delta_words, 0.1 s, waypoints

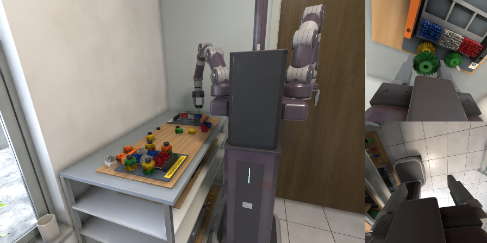R 737 303 1155, 0 100 0, 93 0 -38, 94. L 114 379 1545, 1 100 -1, -98 1 21, 54. Base. Camera 494, -2 31 95, 100 5 0

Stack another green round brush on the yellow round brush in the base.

R right 0 L away 1 tipaway 0 close 6 B500500500
